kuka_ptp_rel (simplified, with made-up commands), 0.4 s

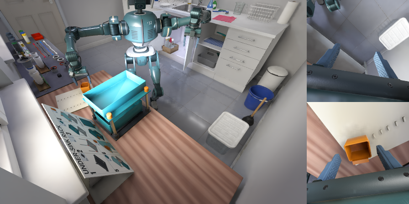R joints 100 78 -107 90 -88 83 7, 428 -487 90, 0 0 -100, 9 -100 0, 83. L joints 132 71 -107 114 112 -105 19, 360 330 279, 0 0 -100, 42 91 0, 79. Torso joints 312. Base. Camera 1347 -129 742, -69 12 -71, 18 98 0

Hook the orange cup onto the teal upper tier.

R: PTP_REL {A1 -3.70, A2 -0.46, A3 -1.19, A4 -0.27, A5 -1.13, A6 -4.92, A7 0.41}
L: PTP_REL {A1 0.02, A2 0.06, A3 0.00, A4 0.03, A5 -0.01, A6 -0.01, A7 -0.02}
